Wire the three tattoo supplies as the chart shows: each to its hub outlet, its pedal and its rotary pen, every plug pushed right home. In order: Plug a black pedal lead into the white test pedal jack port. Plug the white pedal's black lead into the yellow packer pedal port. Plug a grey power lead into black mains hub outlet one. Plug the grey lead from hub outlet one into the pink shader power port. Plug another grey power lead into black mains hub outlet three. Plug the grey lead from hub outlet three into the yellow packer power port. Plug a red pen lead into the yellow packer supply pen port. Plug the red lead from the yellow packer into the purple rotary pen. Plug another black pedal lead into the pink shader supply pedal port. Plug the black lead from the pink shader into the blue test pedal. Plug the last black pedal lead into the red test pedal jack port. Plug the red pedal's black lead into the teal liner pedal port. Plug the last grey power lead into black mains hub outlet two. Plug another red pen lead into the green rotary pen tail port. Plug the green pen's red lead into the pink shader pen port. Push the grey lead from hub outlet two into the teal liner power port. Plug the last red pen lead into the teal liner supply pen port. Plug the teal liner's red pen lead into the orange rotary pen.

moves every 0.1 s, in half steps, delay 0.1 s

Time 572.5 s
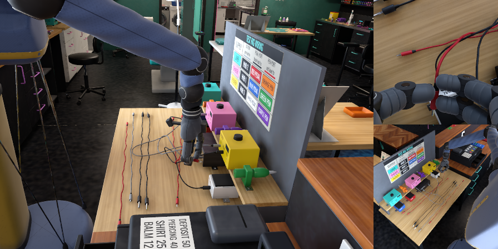C525 R510637470504600509520490597000t500487659i515509660m485511660e425503409

R514468511504462499500t500513492
R520472514506462497500
R527478515507462498500
R537500514504470501500t500514491i500489493m500488493e542502532
R551532513503482500500e559512546
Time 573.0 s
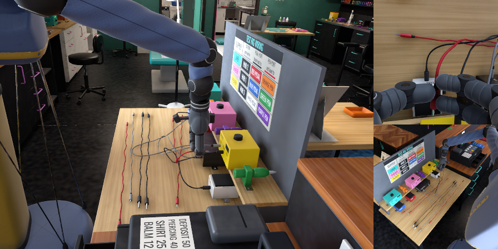C525 R516634473501599515491485598000t500488659i515509660m485511660e429502412

R558542512500490500500e559520551
R550534506e546518545
R533516504e527510529
R511502503
hold
